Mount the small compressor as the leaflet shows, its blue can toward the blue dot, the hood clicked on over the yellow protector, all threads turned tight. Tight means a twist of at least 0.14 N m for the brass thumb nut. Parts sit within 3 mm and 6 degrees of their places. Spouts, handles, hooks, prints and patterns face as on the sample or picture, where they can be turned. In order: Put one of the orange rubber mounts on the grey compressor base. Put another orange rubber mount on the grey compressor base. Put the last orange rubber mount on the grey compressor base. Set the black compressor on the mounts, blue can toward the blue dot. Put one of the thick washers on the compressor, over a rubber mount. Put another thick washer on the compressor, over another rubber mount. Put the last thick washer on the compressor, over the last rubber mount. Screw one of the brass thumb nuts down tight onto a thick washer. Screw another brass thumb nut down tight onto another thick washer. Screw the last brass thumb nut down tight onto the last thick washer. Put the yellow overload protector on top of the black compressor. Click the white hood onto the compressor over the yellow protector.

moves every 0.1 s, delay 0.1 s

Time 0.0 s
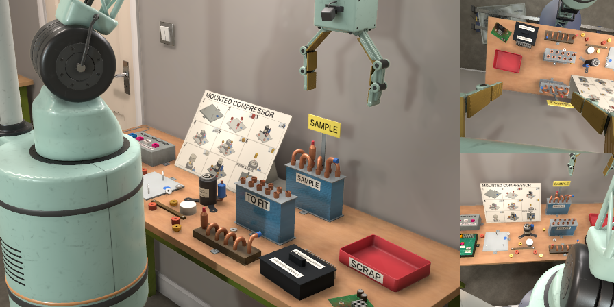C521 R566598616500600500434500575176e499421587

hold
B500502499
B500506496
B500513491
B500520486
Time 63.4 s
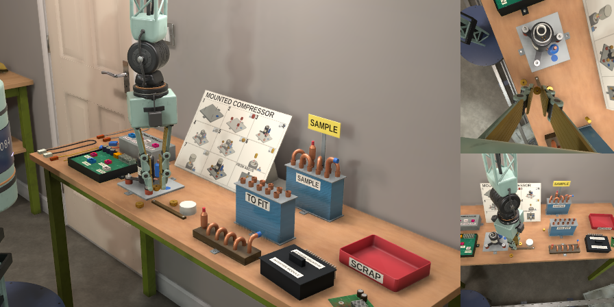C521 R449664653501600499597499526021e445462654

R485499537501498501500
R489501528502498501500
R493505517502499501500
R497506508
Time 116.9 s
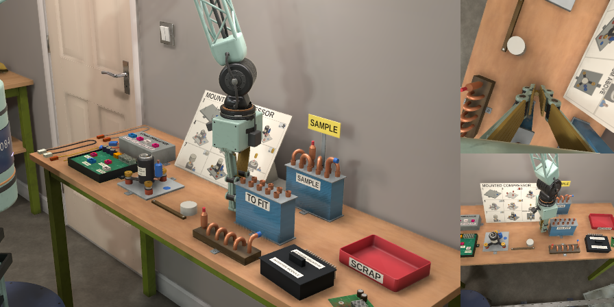C521 R506676638500600500555500583012e458483646

R490485506
R479482514500502500500
R469480521500504500500
R462478526500504500500
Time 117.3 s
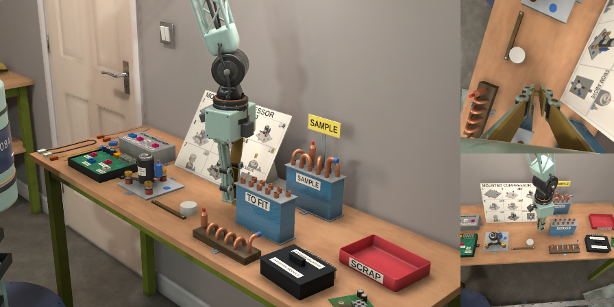C521 R498668643501600500558500582012e454475650

R459479528500504501500
R456480529500505501500
R456481529501505502500
R456481529501505502500
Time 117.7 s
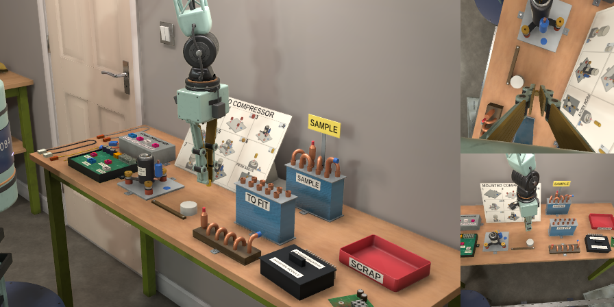C521 R480660655502600499563499578012e446462659

R457482529501505502500
R456484530501505502500
R455485529501505503500
R455485529501505503500
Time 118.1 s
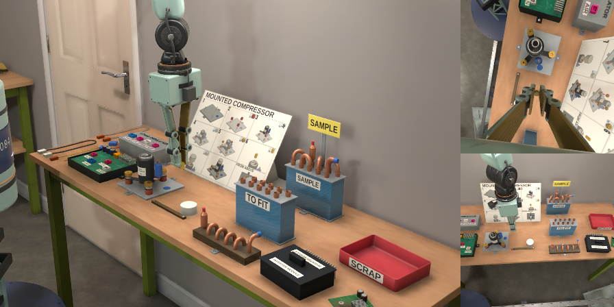C521 R462653667502600500569499573012e438452668

R456486529500504502500
R458488528500504502500
R464492524500504502500
R471496519500504502500
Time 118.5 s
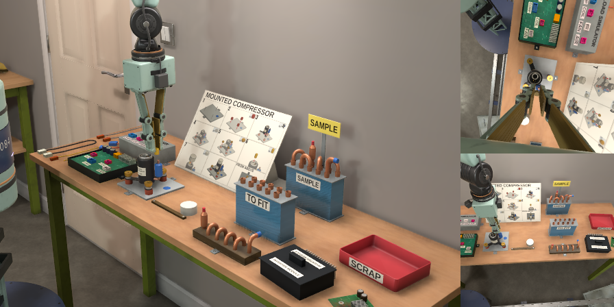C521 R444647679502600500573498568012e431445678

R479501513
R489505508
R497506504
R499504501
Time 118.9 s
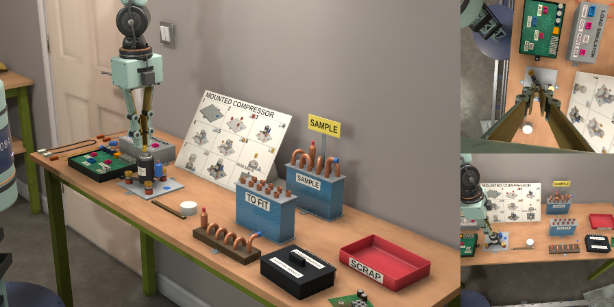C521 R438649683501600500575499567012e432446682

hold
hold
hold
R501502500
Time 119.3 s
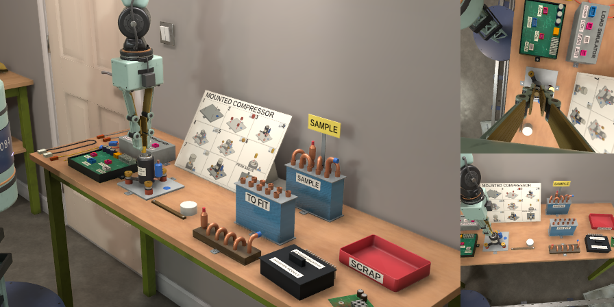C521 R438649683500600500574500567012e432447682

R501504500
R501506500
R500505500
R500505500
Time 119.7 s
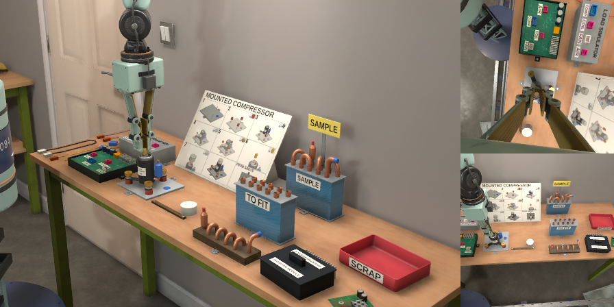C521 R439651682500600500574500567012e434449682

R500505500
hold
hold
hold
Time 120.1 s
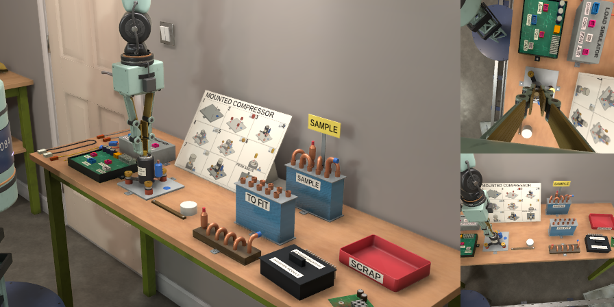C521 R438652682500600500574500567012e435450682

hold
R500500500500501500540
R500500500500501500540
R500500500500500500540
R500500500500500500536
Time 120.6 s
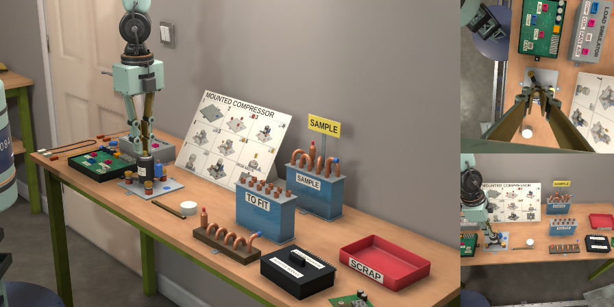C521 R439652682500600500575500566027e435450682

hold
hold
hold
hold
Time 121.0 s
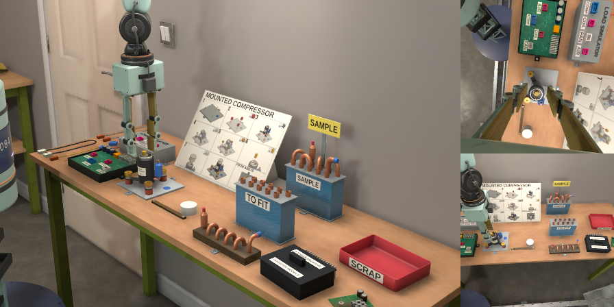C521 R439652682500600500575500566056e435450682

R500496500
R500489500
R503485496
R509486488
R518493478
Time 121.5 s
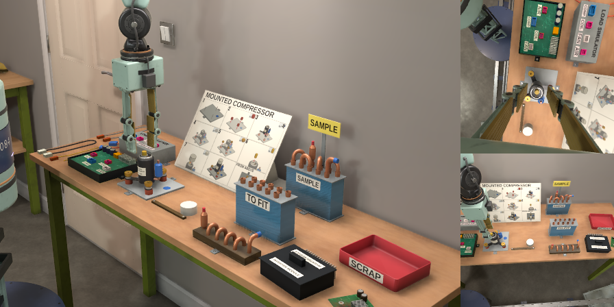C521 R439648681501600500575500566056e431445680

R526502468
R531510461
R533515458500500500500
R533517458
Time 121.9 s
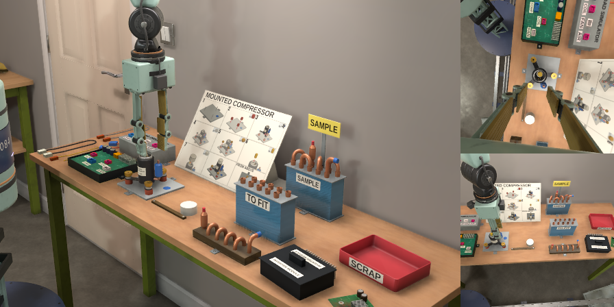C521 R450649668499600500575500566056e435449666

R533519458
R532521459
R530523460
R527522465
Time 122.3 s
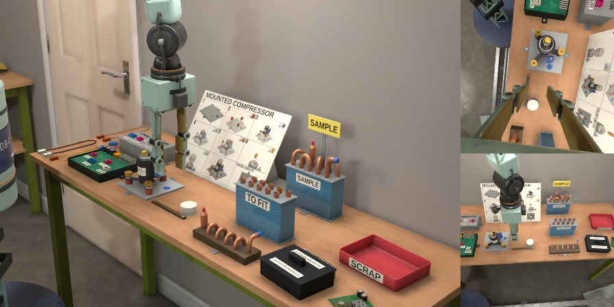C521 R464657651499600501575500566056e442459652

R522520471
R516516479
R509512487
R504508494
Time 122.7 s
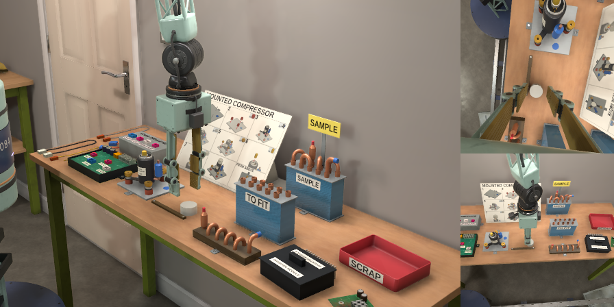C521 R473665640499600501575500566056e447466644

hold
hold
hold
R501506499
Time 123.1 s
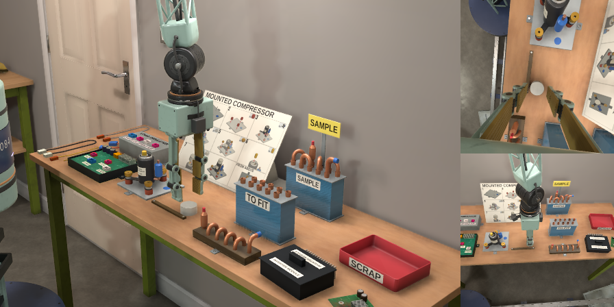C521 R473667639500600500575500566056e447467644

R502512498
R502517498
R501517499
R500514499
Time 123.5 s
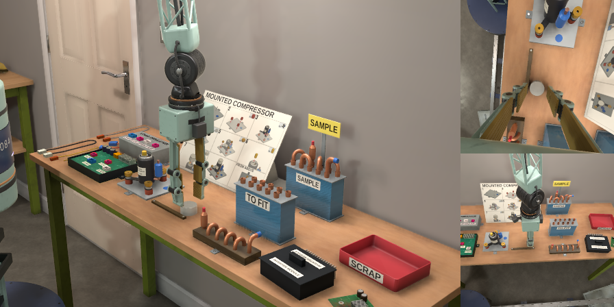C521 R474672638500600500575500566056e451473643

R500509500
R499504500
hold
hold
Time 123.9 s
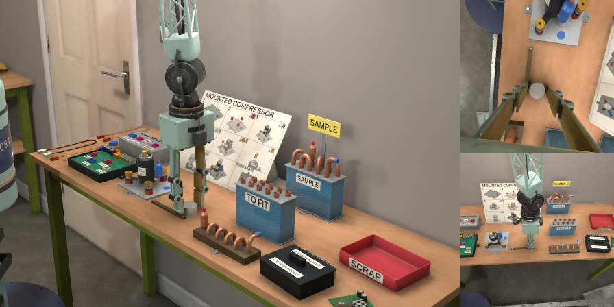C521 R474675638500600500575500566056e452475643

hold
R500500500500500500482
hold
hold
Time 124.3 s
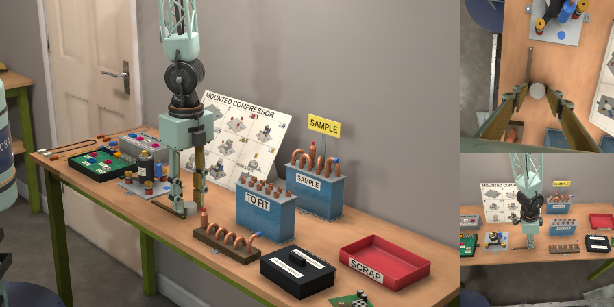C521 R473675638500600500575500566053e452475643

hold
hold
hold
R500499500500500500494
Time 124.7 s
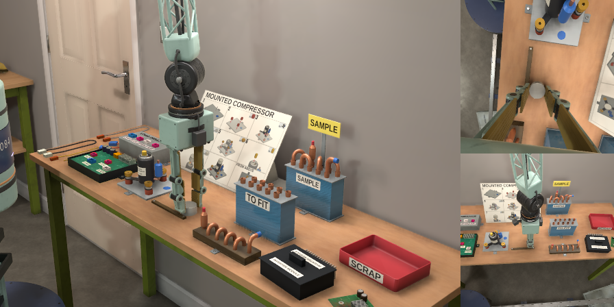C521 R473675638500600500575500566043e452475643

R499491502
R497481505
R489471514
R481466524
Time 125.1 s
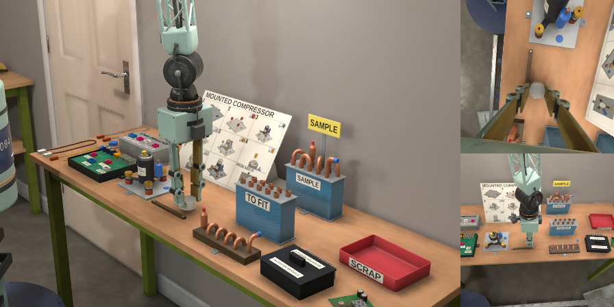C521 R472668641501600500575500566043e448468646

R474465533
R471467537
R470471539
R469473539
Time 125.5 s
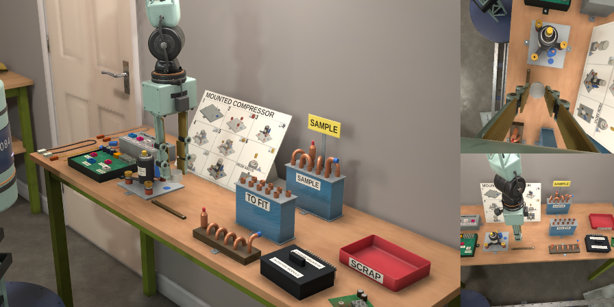C521 R460654656502600499575499566043e438453659

R468476540
R467479540
R470484537
R474490532
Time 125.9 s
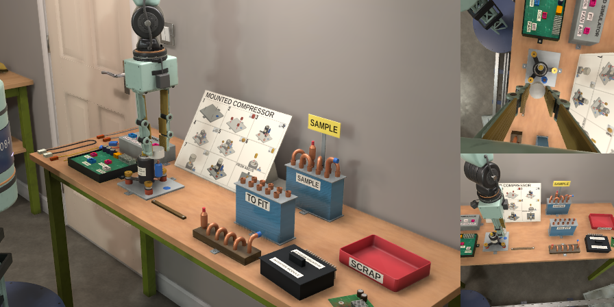C521 R447645672502600500575499566043e429443673

R481499523
R488506516
R495511508
R498511503
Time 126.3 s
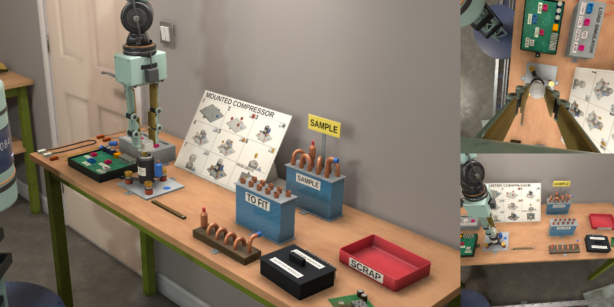C521 R441646680500600500575500566043e430444679

R500507500
hold
R500500500
hold
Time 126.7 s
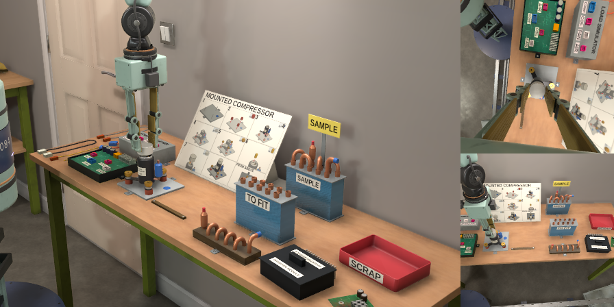C521 R441648680500600500575500566043e432446679

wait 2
R500502499
R500505499
R501506499
R501506500
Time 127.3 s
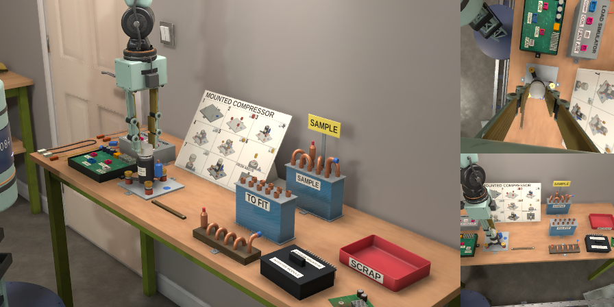C521 R441649679500600500575500566043e433447679

R500507500
R500508501
R500509500
R500511500
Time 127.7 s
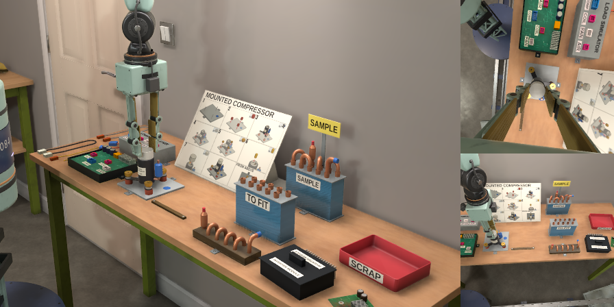C521 R441651680500600500575500566043e435449679

R500515500
R500517500
R500518500
hold
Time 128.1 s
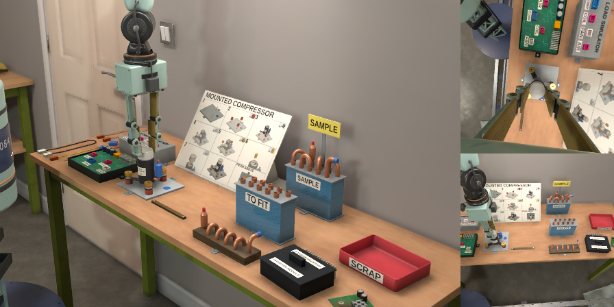C521 R441651680500600500575500566043e435449679

hold
R500512500
R500506500
R500502500
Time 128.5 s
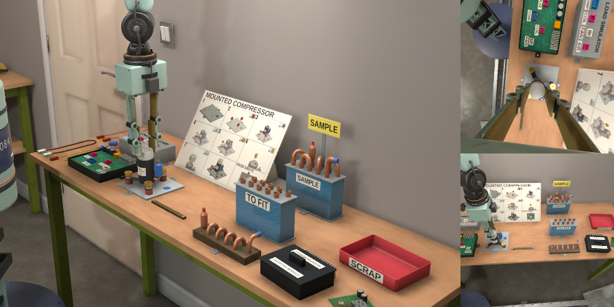C521 R441652680500600500575500566043e435449679

R500498500
R500497500
hold
hold
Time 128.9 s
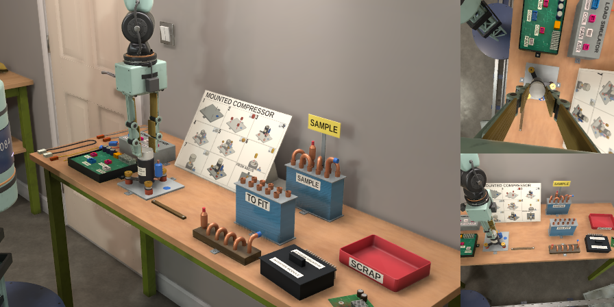C521 R441652680500600500575500566043e435449679

R500497500500500500520
hold
hold
hold
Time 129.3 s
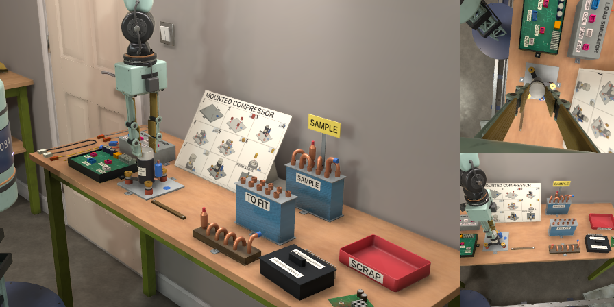C521 R441651680500600500575500566055e434449679

hold
hold
R500497500
R500490500
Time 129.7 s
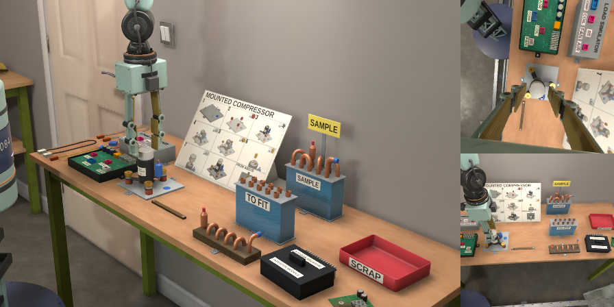C521 R441650680500600500575500566063e434448679

R500480500
R500470500
R500468500
R499470500
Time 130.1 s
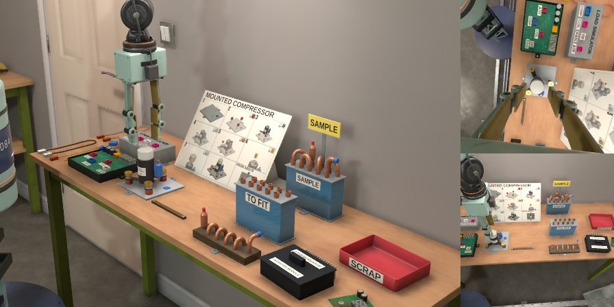C521 R441639680501600500575499566063e423438678

R500478500500500501500
R500485500
R501493500
hold
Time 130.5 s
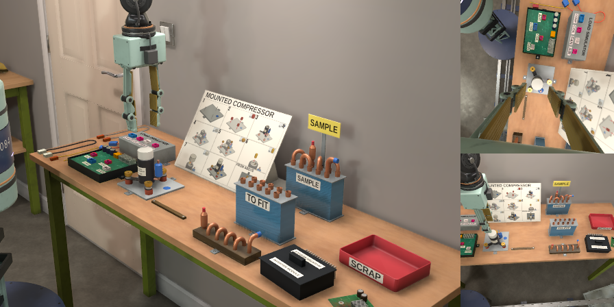C521 R441632680500600500575500566063e416432678

R500500500
hold
hold
hold
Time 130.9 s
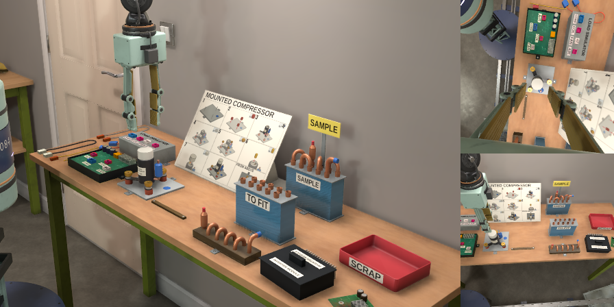C521 R441632680500600500575500566063e416432678

hold
hold
hold
hold
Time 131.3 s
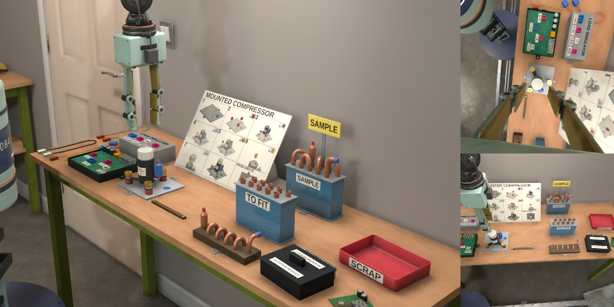C521 R441632680500600500575500566063e416432678

done
